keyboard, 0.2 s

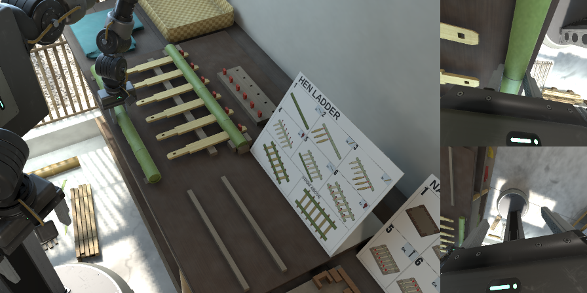R -295 669 388, 0 100 0, -48 0 -88, 110. L -320 1055 1093, 0 100 0, -89 0 -46, 39. Base. Camera 1092, 0 74 67, 100 0 0

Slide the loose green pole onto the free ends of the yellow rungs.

L> d12 r1 w6 x39
